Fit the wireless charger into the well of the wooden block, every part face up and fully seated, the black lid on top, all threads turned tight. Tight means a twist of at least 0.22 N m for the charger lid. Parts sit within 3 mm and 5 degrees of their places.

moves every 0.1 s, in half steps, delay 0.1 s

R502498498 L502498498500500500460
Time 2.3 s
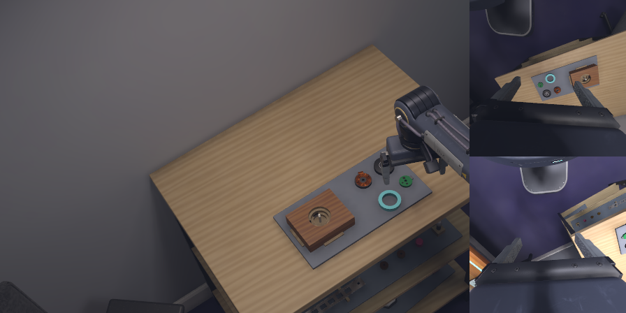C553 R647832477500600500401500489110e715762440 L540821459500600500401500489110e578759391

L502500500500500500460
L502504504500500500460
L504516518500506500500
L506532536500512500460
L506552556500524500460
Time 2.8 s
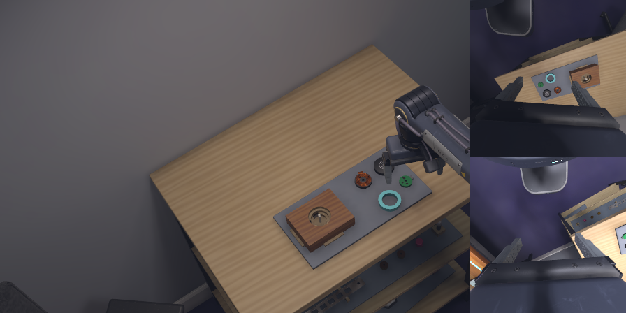C553 R647832477500600500401500489110e715762440 L540822461500600500400500491093e578759392

L508566570500534500471
L509578579502544502500
L509582581502550502500
L509584578500554500500
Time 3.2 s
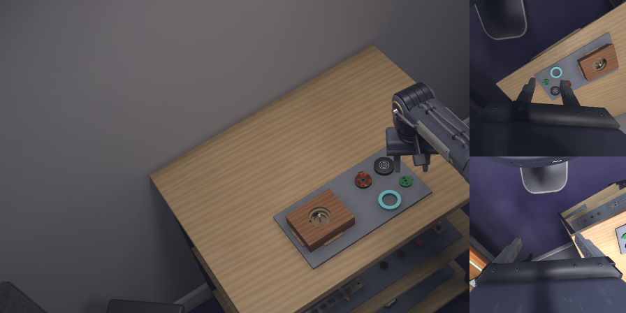C553 R647832478500600500401500489110e715762440 L541836475500600500401500513049e573762405

L508588574500556500500
L508594568502558500500
L507598562502556500500
L506600550502552502500
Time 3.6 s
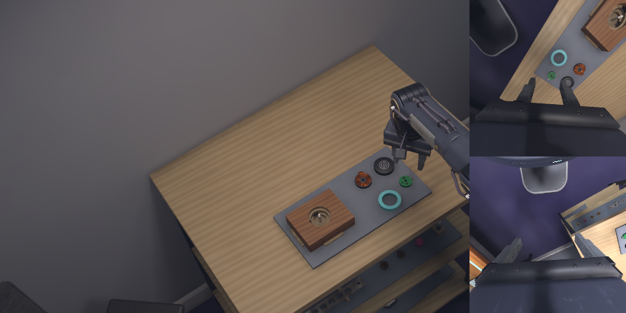C553 R647832478500600500401500489110e715762440 L543854491500600499414501551049e566770421

L505608542502548502500
L503598528502538502500
L502582516502528500500
L503556506502516500500
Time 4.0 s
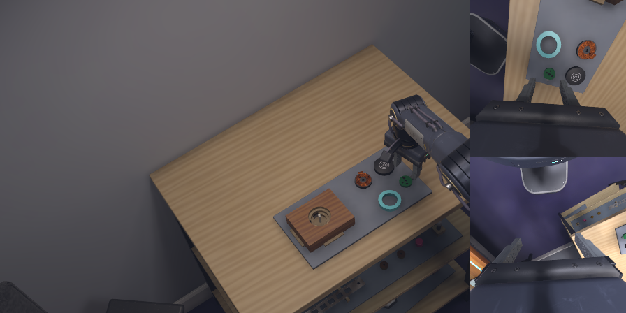C553 R647832478500600500401500489110e715762440 L543876500500600500435500576049e561780433

L502532500
L502510498500502502500
hold
L502498498500500500500
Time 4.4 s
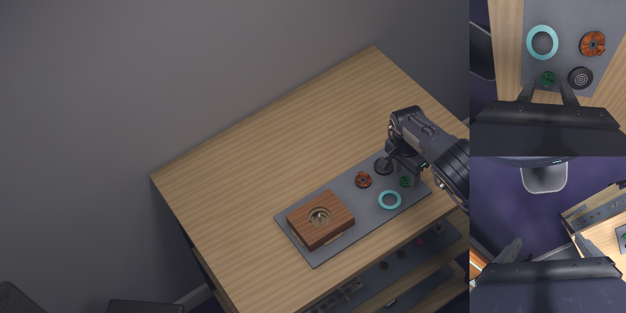C553 R647832477500600500401500489110e715762440 L543884501500600500441500581049e559783436

hold
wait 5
L504496498
hold
L504496498
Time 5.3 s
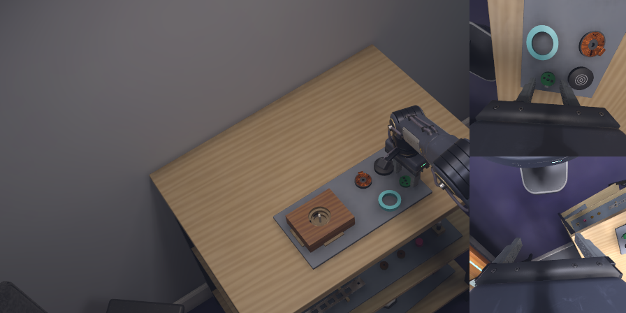C553 R647832478500600500401500489110e715762440 L543884501500600500441500581049e559783436

hold
hold
L502506500
L500514500
L500518500
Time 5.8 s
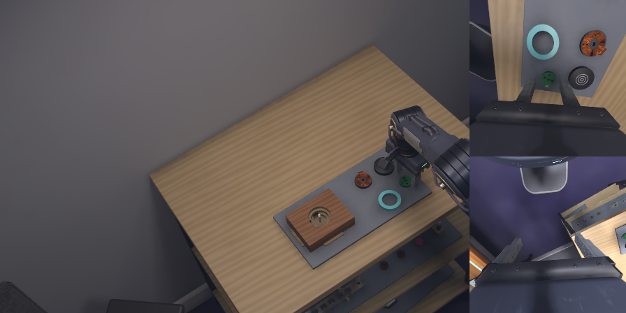C553 R647832477500600500401500489110e715762440 L544885501500600500441500581049e559783436

L502518500
L502514500
hold
L502500498
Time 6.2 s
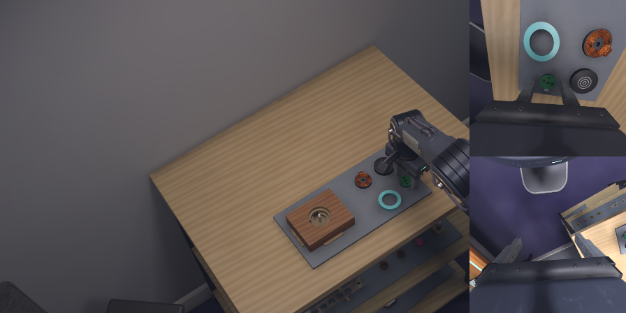C553 R647832478500600500401500489110e715762440 L544889501500600500441500581049e559785438

L502498498500500500477
hold
L502500500
hold
hold
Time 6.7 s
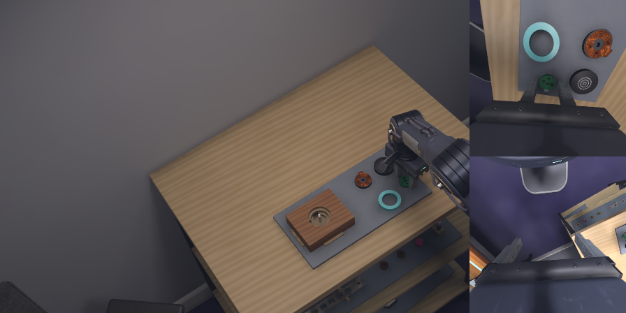C553 R647832477500600500401500489110e715762440 L544889501500600500441500581033e559785438

hold
L502498498500500500493
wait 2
L502494498
L502486498500498500500
L498468496500490500500
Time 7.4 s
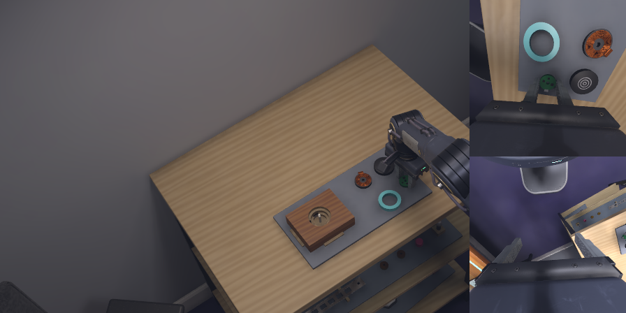C553 R647832478500600500401500489110e715762440 L544888501500600500441501581032e559785438

L491450493500480502500
L470438485500464502500
L449438478500452500500
L428452468500440500500
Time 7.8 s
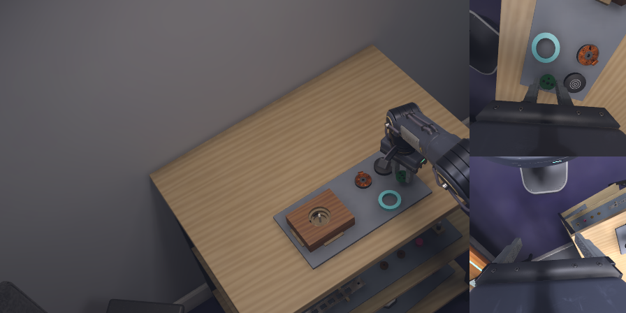C553 R647832477500600500401500489110e715762440 L539878499500600500427500568032e560782435

L419474461500436500500
L417490459500432500500
L415494459500428500500
L415498461500426500500
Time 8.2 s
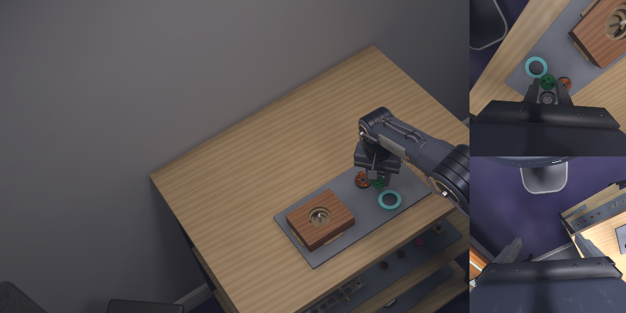C553 R647832477500600500401500489110e715762440 L523874492500600500404500528032e558780431

L415498461500428502500
L415498459500430502500
L415498459500432502500
L415500459500438500500
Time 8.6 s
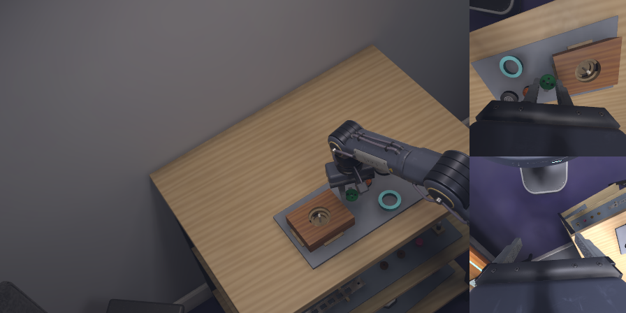C553 R647832478500600500401500489110e715762440 L505874484500600500403500477032e554784430

L415502461500446500500
L428504466502458502500
L444506472500470502500
L470508483500484502500
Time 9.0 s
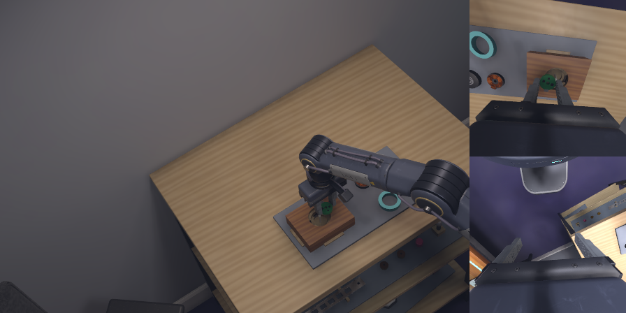C553 R647832478500600500401500489110e715762440 L488875477500600500417500444032e548791431

L489508493
hold
hold
hold
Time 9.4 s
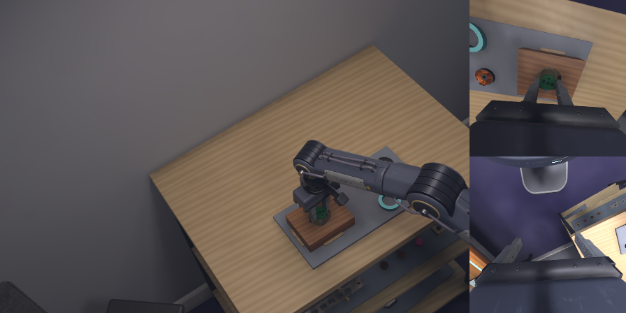C553 R647832478500600500401500489110e715762440 L485876475499600500419500441032e546794431

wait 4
L502500498
L500502498
L500506498
L500508498
L502506498
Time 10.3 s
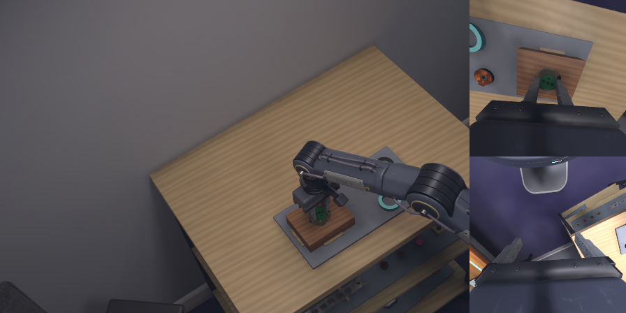C553 R647832477500600500401500489110e715762440 L485877475500600500419500441032e546794431

hold
hold
hold
L502508500
L502518500
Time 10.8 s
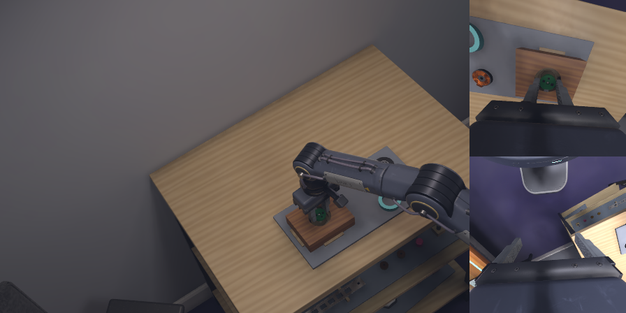C553 R647832477500600500401500489110e715762440 L485878475500600500419500441032e546794431

L504520498
L504514498500500500510
L502504498
hold
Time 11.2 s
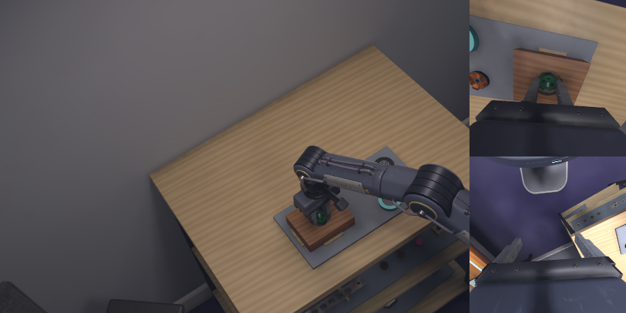C553 R647832478500600500401500489110e715762440 L485882475500600500419500441032e545796432

hold
L504496500500498500497
hold
hold
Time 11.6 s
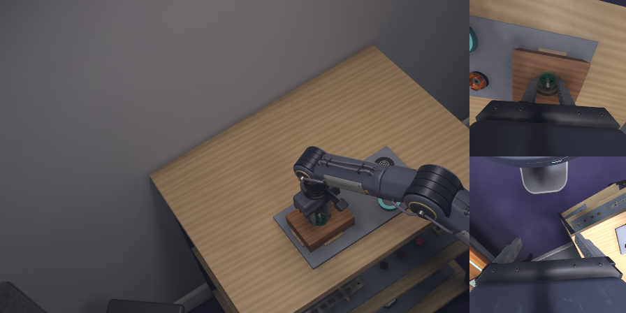C553 R647832477500600500401500489110e715762440 L485882475500600500419500441038e545796432

hold
hold
L502496498
hold
L502498498
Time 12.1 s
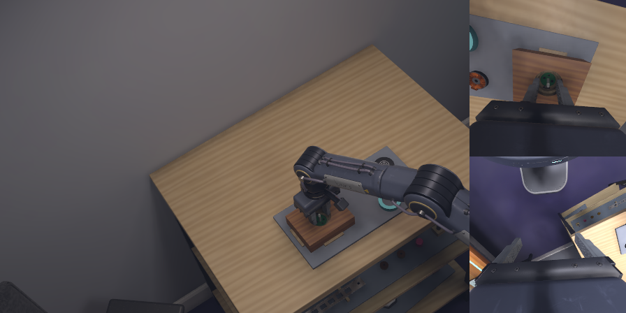C553 R647832477500600500401500489110e715762440 L485882475500600500420499440034e545796432

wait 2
L502492498
L502486498
L502476498
L504470500502502500528
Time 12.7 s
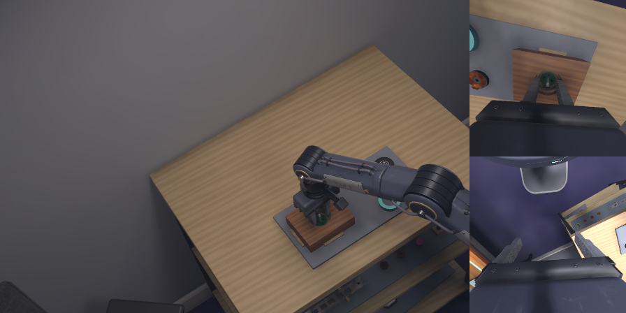C553 R647832478500600500401500489110e715762440 L485881475500600500420500440034e545796432

L511472507502504500500
L524482519500506500500
L549488543500518500500
L571490562500530500500
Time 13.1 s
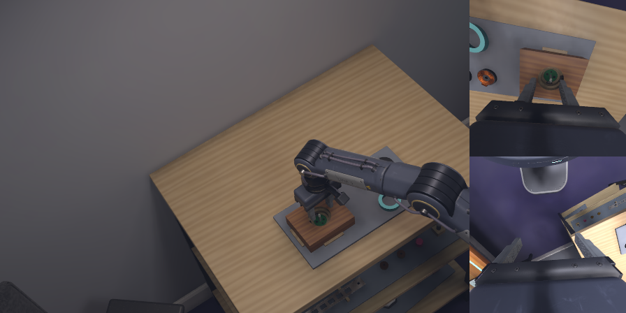C553 R647832477500600500401500489110e715762440 L487877477500600500418500442054e547793432

L587492577500540500500
L587498579500544500500
L585508577500544500500
L581518571500540500500
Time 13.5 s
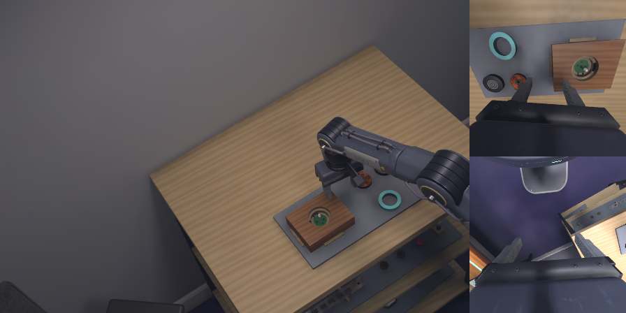C553 R647832478500600500401500489110e715762440 L503876492500600500406500465062e553791437

L562528553500530500500
L542536537500522500500
L520530516
L509518505500504500500
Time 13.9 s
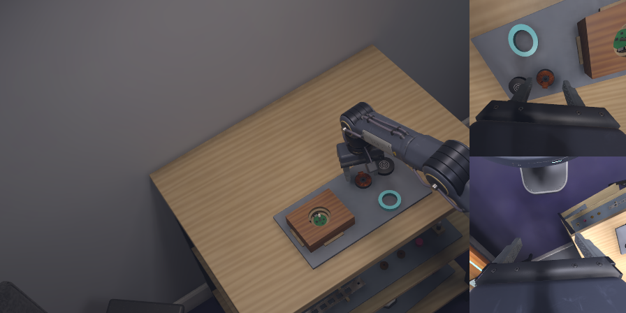C553 R647832478500600500401500489110e715762440 L515881504500600500401500487062e556793443

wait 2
L502498498
hold
L502500498
L500506498
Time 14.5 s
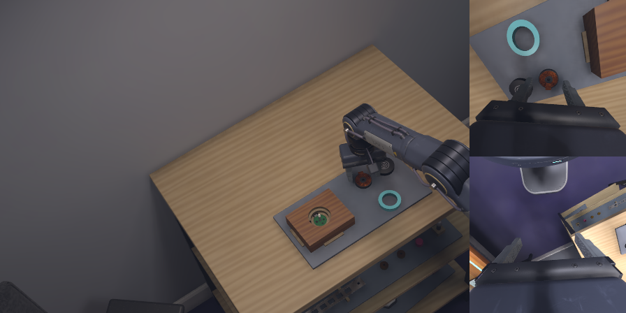C553 R647832477500600500401500489110e715762440 L516884505500600500401500489062e556794444

L500512498
L500516498
L500516498
L502512498
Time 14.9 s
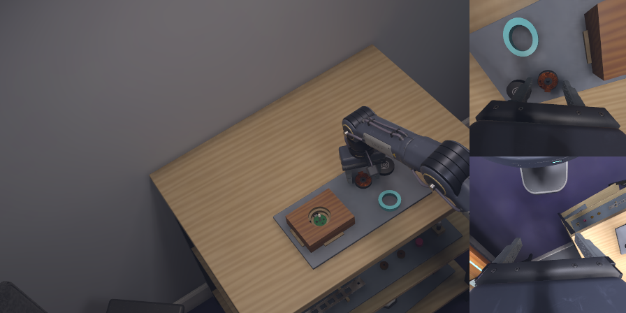C553 R647832478500600500401500489110e715762440 L516887505500600500401500489062e556796445

L502506500
hold
hold
L502498498500500500476
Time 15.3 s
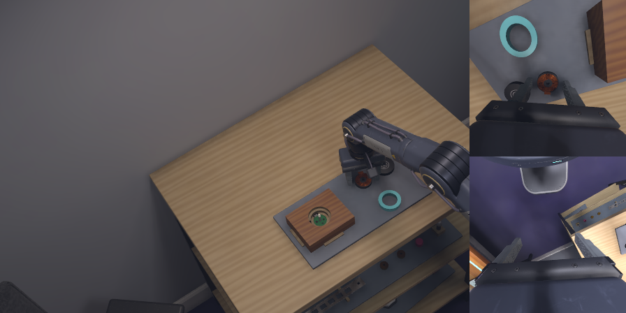C553 R647832477500600500401500489110e715762440 L516889505500600500401500489062e555797445

hold
hold
hold
hold
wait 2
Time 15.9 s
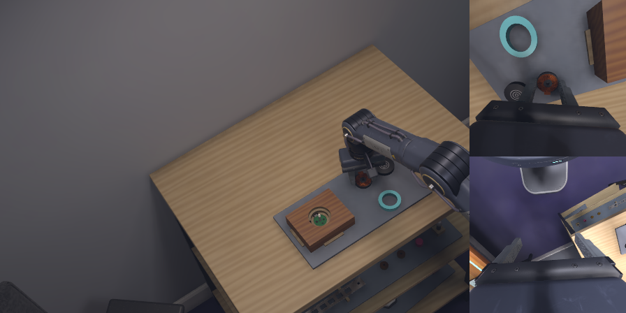C553 R647832477500600500401500489110e715762440 L516889505500600500401500489045e555797445

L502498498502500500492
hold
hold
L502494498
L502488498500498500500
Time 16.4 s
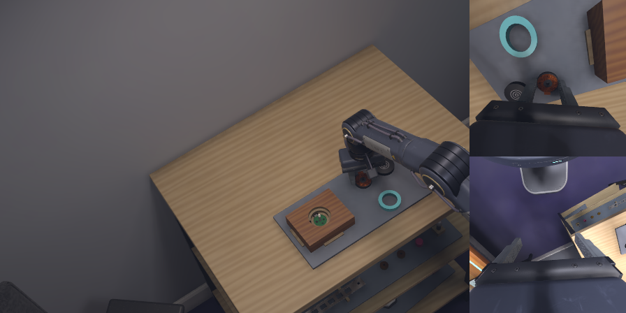C553 R647832477500600500401500489110e715762440 L516889505500600500401500489045e555796445

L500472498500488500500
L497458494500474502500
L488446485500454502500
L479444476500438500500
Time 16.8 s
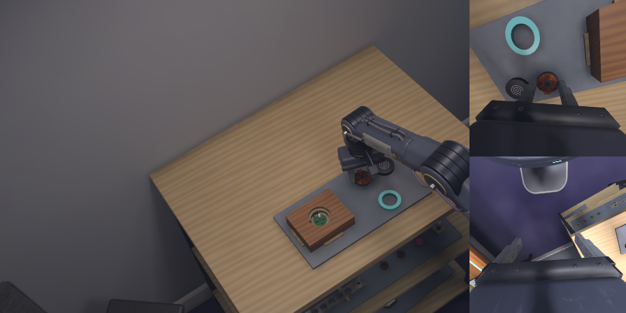C553 R647832478500600500401500489110e715762440 L515884504500600500402500481045e556794444

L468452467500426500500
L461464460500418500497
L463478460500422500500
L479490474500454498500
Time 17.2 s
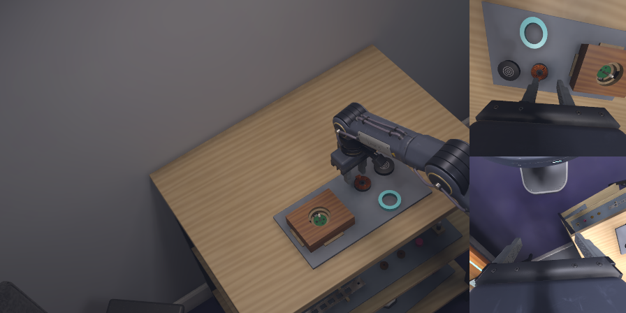C553 R647832477500600500401500489110e715762440 L509875498500600500423500436037e557790441

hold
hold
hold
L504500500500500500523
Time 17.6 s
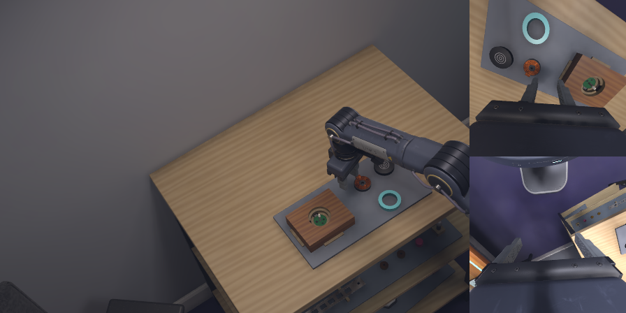C553 R647832478500600500401500489110e715762440 L506874495501600500438500422039e556790440

L509506505500502502500
L520516514500510502500
L531528523500520502500
L535536524500524500500
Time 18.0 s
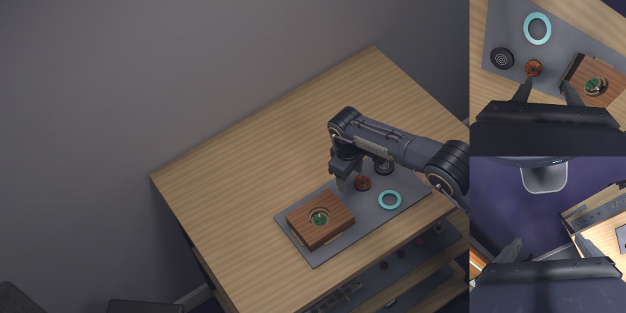C553 R647832477500600500401500489110e715762440 L508876497500600500436500423062e557790441

L531538523500522500500
L522528514500516500500
L511516505
L504504498
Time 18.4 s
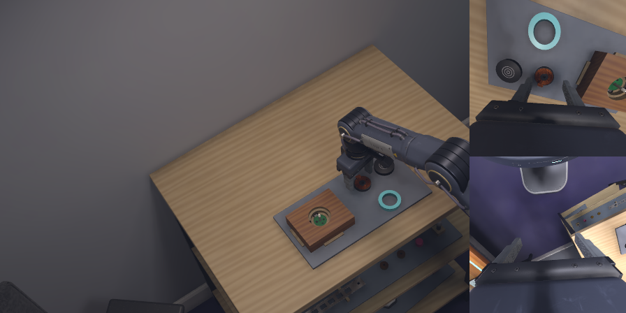C553 R647832478500600500401500489110e715762440 L513883502500600500425500434062e558793444

L502500498
hold
hold
L508506499
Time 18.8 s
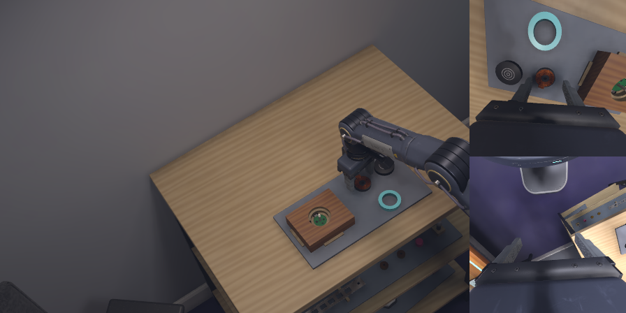C553 R647832477500600500401500489110e715762440 L514884502500600500425500434062e557793445

L512514501
L512518501
L506516501
L504512500
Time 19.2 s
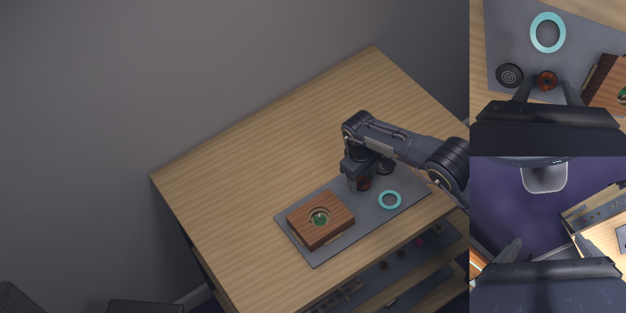C553 R647832478500600500401500489110e715762440 L515888502500600500425500434062e558794446

L502506498
L502500498
hold
L502498498500500500477
L502498498
hold
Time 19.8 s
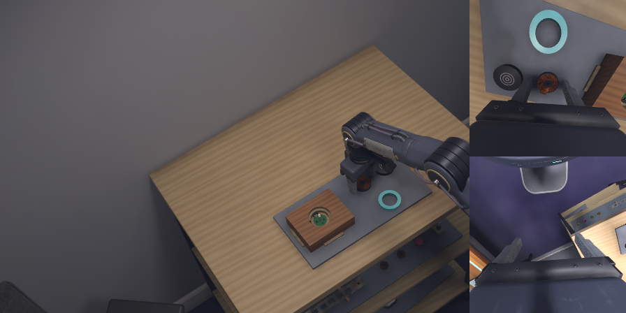C553 R647832477500600500401500489110e715762440 L515889502500600500425500434062e557795446

hold
hold
hold
hold
